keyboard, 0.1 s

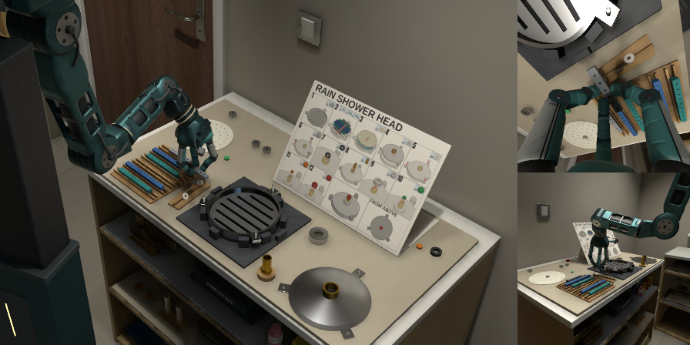R -131 1083 1427, 5 100 6, -97 3 25, 15, tips 0 -15 151, 17 10 152, -11 7 152. Base. Camera 1171, 2 61 79, 100 -3 0

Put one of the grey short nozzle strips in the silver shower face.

> d21 r2 s8 i1 l1 x15
